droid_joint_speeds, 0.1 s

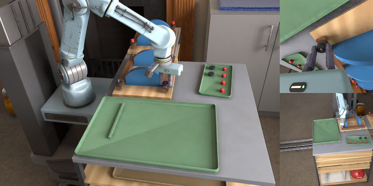R joints 40 23 39 107 -35 66 -88, 504 -85 70, 0 0 -100, -97 25 0, 25. Torso joints 239. Base. Camera 638 -971 654, -21 79 -58, 98 21 -6

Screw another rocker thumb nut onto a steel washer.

[-0.02, 0.02, -0.01, 0.02, -0.01, -0.04, 0.04, 1.00, 0.000, 0.000, 0.000, 0.00]
